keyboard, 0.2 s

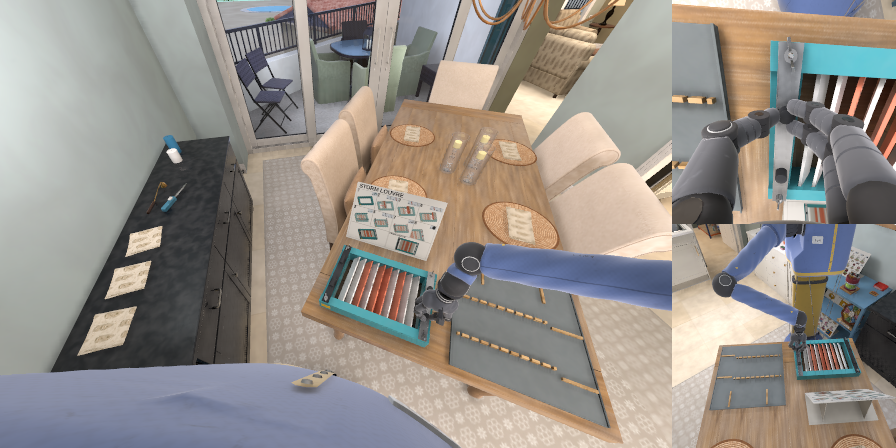R 346 886 303, 0 100 -1, -93 0 37, 7, tips 0 -16 176, 15 13 177, -15 14 177. Base. Camera 975, 0 76 65, 100 1 0

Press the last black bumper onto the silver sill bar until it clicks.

> d1 f2 x7 thumb 0 -12 6 index 0 10 4 middle 0 8 4
